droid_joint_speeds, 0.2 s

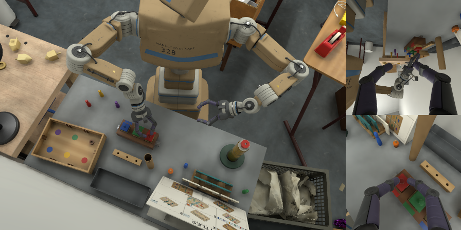R joints 113 31 -112 118 -52 -23 -123, 483 -139 908, 56 26 -79, 44 -90 1, 16, tips 0 -17 146, 0 16 147. L joints 84 52 -74 109 -47 27 -21, 394 100 981, -1 -86 -52, 100 -1 0, 48, tips 0 32 146, 0 -32 146. Torso joints 421. Base. Camera 845 -23 2100, -36 0 -93, -5 100 2

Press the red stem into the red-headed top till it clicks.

[0.07, 0.00, 0.04, 0.01, -0.06, 0.07, 0.05, 0.87, 0.000, 0.000, 0.000, 0.000, 0.000, 0.000, 0.00, 0.00, 0.00, 0.00, 0.00, 0.00, 0.00, 0.62, 0.000, 0.000, 0.000, 0.000, 0.000, 0.000, 0.000, 0.000, 0.000, 0.00]
